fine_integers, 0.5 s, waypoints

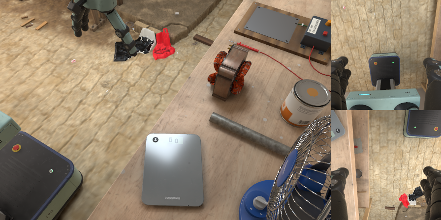R 458 -493 240, 0 0 -100, 0 100 0, 152, tips 0 -92 177, 15 90 178, -15 90 178. L 530 -46 227, 0 0 -100, 0 -100 0, 152, tips 0 92 177, 15 -91 178, -15 -91 178. Camera 46 -936 734, 48 29 -83, 51 -86 0
45803,-49293,23991,2,-31415,-1,15230,0,-9174,17672,1517,9012,17824,-1517,9012,17824,53004,-4558,22742,-31415,1,2,15230,0,9205,17655,1517,-9065,17799,-1517,-9065,17799

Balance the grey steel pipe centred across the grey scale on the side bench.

46557,-55478,22906,-1350,-31673,356,13014,0,-7641,17703,1517,7434,17858,-1517,7434,17858,53003,-4559,22744,-31415,1,2,15230,0,9205,17655,1517,-9065,17799,-1517,-9065,17799
